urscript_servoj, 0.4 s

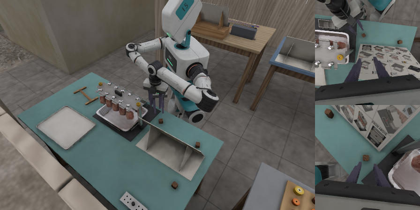R joints 89 1 -108 116 -113 58 48, 271 128 79, 7 34 -94, 96 -29 -3, 46. L joints 126 65 -100 123 -65 100 109, 340 270 303, 0 0 -100, -76 65 0, 47. Torso joints 391. Base. Camera 582 1033 1091, -22 -68 -70, -95 32 -1
servoj([1.5614, 0.0197, -1.8838, 2.0163, -1.9662, 1.0198, 0.8443]) # right
rq_move(164) # right
servoj([2.1968, 1.1294, -1.7516, 2.1508, -1.1378, 1.7491, 1.8953]) # left
rq_move(162) # left
set_torso([0.391])
set_base([0.000, 0.000, 0.0000])

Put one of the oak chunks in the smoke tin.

servoj([1.5314, -0.0401, -1.9092, 1.9556, -2.0141, 0.9809, 0.7619]) # right
servoj([2.1956, 1.1303, -1.7521, 2.1521, -1.1397, 1.7472, 1.8960]) # left
set_torso([0.392])
set_base([0.000, 0.000, 0.0001])
